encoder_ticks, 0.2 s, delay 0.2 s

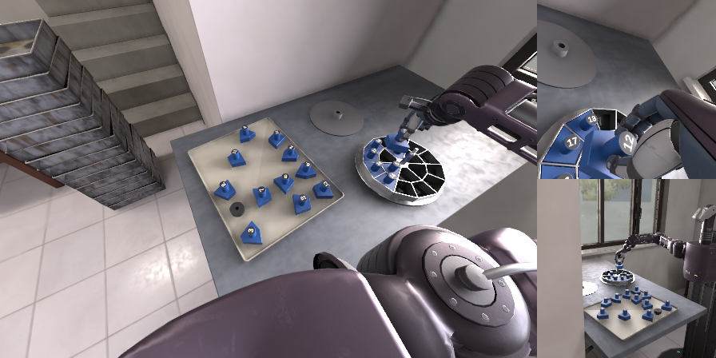R joints 85 108 -81 121 61 -76 65, 333 -501 167, 0 1 -100, 65 -76 0, 18, tips 13 23 104, 20 55 106, 5 54 105, -8 35 50, -18 34 45. Torso joints 629. Base. Head -20 57. Camera 115 -28 517, 51 -18 -84, -34 -94 0
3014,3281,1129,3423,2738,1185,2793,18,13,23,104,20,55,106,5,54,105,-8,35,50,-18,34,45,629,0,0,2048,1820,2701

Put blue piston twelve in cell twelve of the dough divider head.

2765,3390,1248,3359,2754,1180,3038,4,14,30,103,19,51,105,5,51,104,-9,35,50,-18,34,45,627,0,0,2048,1820,2701
